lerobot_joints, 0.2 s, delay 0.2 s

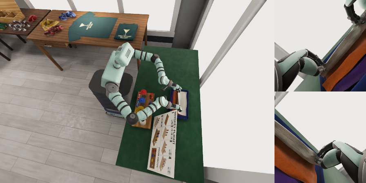R joints 96 68 -78 99 43 -66 103, 734 -230 56, 46 -4 -89, 88 -7 46, 0, tips 15 37 102, 18 49 104, 3 49 104. L joints 97 29 -66 83 42 -84 101, 721 -35 54, 46 -4 -89, -89 8 -46, 0, tips 15 -37 103, 18 -48 105, 4 -45 104. Torso joints 90. Base. Camera 524 -680 1129, -16 46 -87, 97 22 -6
{"right_j1.pos": 95.8, "right_j2.pos": 68.3, "right_j3.pos": -77.9, "right_j4.pos": 99.3, "right_j5.pos": 42.9, "right_j6.pos": -65.8, "right_j7.pos": 103.4, "right_grip.pos": 0, "right_thumb_x.pos": 14.6, "right_thumb_y.pos": 36.6, "right_thumb_z.pos": 101.8, "right_index_x.pos": 18.3, "right_index_y.pos": 48.8, "right_index_z.pos": 104.3, "right_middle_x.pos": 3.4, "right_middle_y.pos": 49.0, "right_middle_z.pos": 104.1, "left_j1.pos": 96.6, "left_j2.pos": 29.2, "left_j3.pos": -66.1, "left_j4.pos": 82.6, "left_j5.pos": 41.6, "left_j6.pos": -84.3, "left_j7.pos": 101.0, "left_grip.pos": 0, "left_thumb_x.pos": 14.5, "left_thumb_y.pos": -36.6, "left_thumb_z.pos": 103.1, "left_index_x.pos": 17.9, "left_index_y.pos": -47.6, "left_index_z.pos": 105.4, "left_middle_x.pos": 4.0, "left_middle_y.pos": -45.3, "left_middle_z.pos": 104.3, "t1.pos": 90.1, "forward.pos": 0.0, "left.pos": 0.0, "turn_left.pos": 0.0}

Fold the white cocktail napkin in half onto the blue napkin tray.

{"right_j1.pos": 94.9, "right_j2.pos": 70.4, "right_j3.pos": -77.7, "right_j4.pos": 104.0, "right_j5.pos": 43.9, "right_j6.pos": -68.5, "right_j7.pos": 105.2, "right_grip.pos": 0, "right_thumb_x.pos": 14.7, "right_thumb_y.pos": 43.6, "right_thumb_z.pos": 98.5, "right_index_x.pos": 17.5, "right_index_y.pos": 40.8, "right_index_z.pos": 101.2, "right_middle_x.pos": 3.7, "right_middle_y.pos": 46.8, "right_middle_z.pos": 102.7, "left_j1.pos": 95.6, "left_j2.pos": 29.7, "left_j3.pos": -65.9, "left_j4.pos": 86.7, "left_j5.pos": 43.2, "left_j6.pos": -89.1, "left_j7.pos": 103.9, "left_grip.pos": 0, "left_thumb_x.pos": 14.6, "left_thumb_y.pos": -48.0, "left_thumb_z.pos": 98.4, "left_index_x.pos": 17.0, "left_index_y.pos": -36.7, "left_index_z.pos": 101.2, "left_middle_x.pos": 3.7, "left_middle_y.pos": -42.8, "left_middle_z.pos": 103.0, "t1.pos": 90.3, "forward.pos": 0.0, "left.pos": 0.0, "turn_left.pos": 0.0}
